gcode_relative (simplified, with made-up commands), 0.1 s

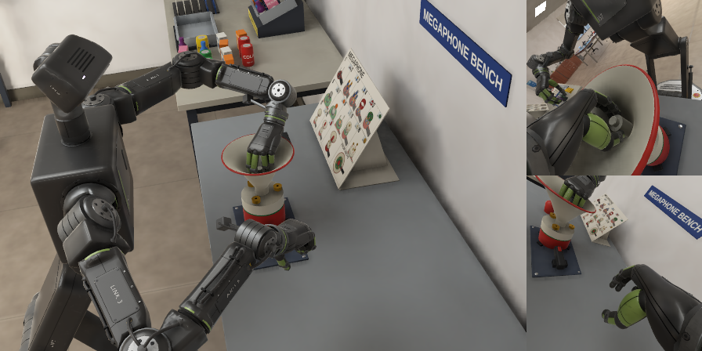R 451 -219 203, 15 15 -98, 70 69 21, 44, tips 15 17 124, 24 76 125, 7 77 125, -10 40 66, -21 39 59. L 436 151 177, -8 -11 -99, 64 76 -14, 25, tips 16 -25 124, 24 -65 126, 6 -65 125, -10 -42 56, -22 -42 51. Base. Camera 287 -1204 1163, 9 80 -59, 98 -18 -8

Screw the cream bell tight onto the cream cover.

T1 G91 G1 X0.0 Y0.0 Z0.0 A0.0 B0.0 C0.0 S44.6
T2 G91 G1 X0.0 Y0.0 Z0.0 A0.2 B-0.1 C-9.9 S10.1
